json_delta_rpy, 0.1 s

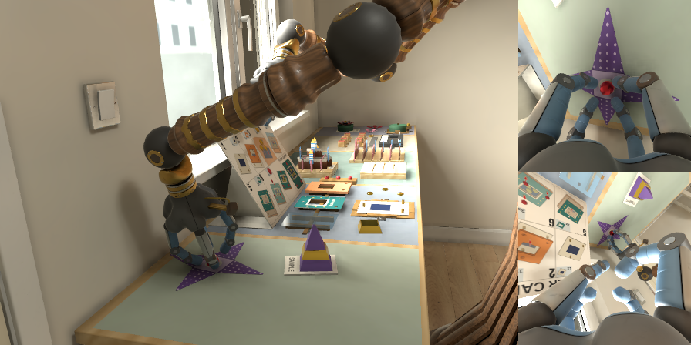R 653 43 292, 17 59 -79, 22 76 62, 14, tips 0 0 178, 34 0 132, 0 34 132, -34 0 132. L 728 330 32, -10 -34 -93, -51 83 -25, 44, tips 0 33 180, 30 0 179, 0 -30 179, -31 0 179. Base. Camera 355 1177 444, 27 -93 -25, -96 -26 -7

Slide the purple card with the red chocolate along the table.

{"right": {"position": {"x": -0.4, "y": 0.0, "z": 0.2}, "grip": 0.08}, "left": {"position": {"x": -0.9, "y": -1.4, "z": 3.3}, "rotation": {"roll": 2.9, "pitch": -1.0, "yaw": 0.0}, "grip": 0.29, "thumb": {"thumb_x": 0.0, "thumb_y": 4.3, "thumb_z": -1.5}, "index": {"index_x": 6.0, "index_y": 0.0, "index_z": 0.0}, "middle": {"middle_x": 0.0, "middle_y": -6.0, "middle_z": 0.0}, "ring": {"ring_x": -5.3, "ring_y": 0.2, "ring_z": -0.8}}}
